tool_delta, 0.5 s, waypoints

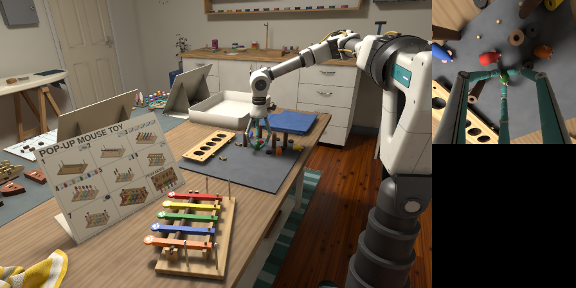R 168 580 1165, -1 100 0, -5 0 -100, 20, tips 0 -15 198, 13 7 199, -16 10 199. Base. Camera 612, -2 44 90, 100 4 0

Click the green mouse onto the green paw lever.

R468598446500500425536t500537482i451473469m550470468 B501500500
